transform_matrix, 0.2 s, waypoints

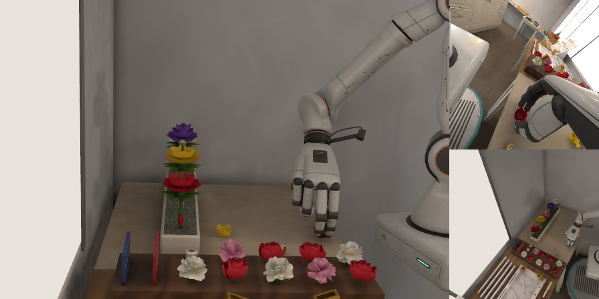R 346 -79 32, 1 0 -100, 38 93 0, 34, tips 21 39 177, 33 95 178, 9 95 178, -14 58 93, -30 56 83. Base. Camera 1030 1157 553, -32 -92 -24, -95 31 5
matrix: -0.927 0.375 0.005 0.346 0.375 0.927 0.000 -0.079 -0.005 0.002 -1.000 0.032; gripper: 0.034; thumb: 0.021 0.039 0.177; index: 0.033 0.095 0.178; middle: 0.009 0.095 0.178; ring: -0.014 0.058 0.093; little: -0.030 0.056 0.083
base: 0.000 0.000 0.000

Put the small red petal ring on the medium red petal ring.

matrix: -0.927 0.375 0.005 0.347 0.375 0.927 0.000 -0.079 -0.004 0.002 -1.000 0.042; gripper: 0.018; thumb: 0.021 0.045 0.176; index: 0.033 0.092 0.178; middle: 0.009 0.090 0.177; ring: -0.014 0.058 0.089; little: -0.029 0.056 0.079
